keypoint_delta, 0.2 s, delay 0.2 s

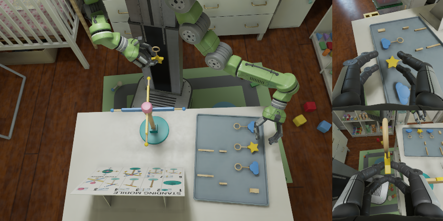R -118 917 645, 71 71 -3, -3 0 -100, 6, tips 18 -10 146, 18 11 146, -18 5 143, -18 -5 144. L 367 1093 333, -29 64 -71, -93 0 38, 41, tips 19 29 147, 18 -29 147, -18 -29 146, -18 29 147. Base. Camera 1201, -6 91 40, 100 7 0

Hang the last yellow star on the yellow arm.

R500500501500500493500500505t500517491i499474486m500482490r500518490 L500500500i500500500m500500500r500500500 B521464520
